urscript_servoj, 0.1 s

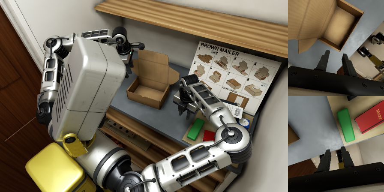R joints 117 36 -113 97 -70 80 57, 459 -156 140, 2 0 -100, -3 -100 0, 30. L joints 125 41 -109 94 -71 87 -13, 483 199 237, 17 0 -99, -87 -48 -15, 36. Torso joints 378. Base. Camera -41 -365 838, 50 46 -73, 63 -77 -5
servoj([2.0335, 0.6212, -1.9769, 1.6991, -1.2265, 1.4019, 1.0028]) # right
rq_move(186) # right
servoj([2.1883, 0.7198, -1.9003, 1.6347, -1.2390, 1.5248, -0.2225]) # left
rq_move(172) # left
set_torso([0.378])
set_base([0.000, 0.000, 0.0000])

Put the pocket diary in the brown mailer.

servoj([2.0324, 0.6144, -1.9773, 1.6943, -1.2264, 1.4035, 1.0038]) # right
servoj([2.1864, 0.7233, -1.9010, 1.6339, -1.2405, 1.5226, -0.2255]) # left
set_base([-0.016, 0.000, -0.0699])
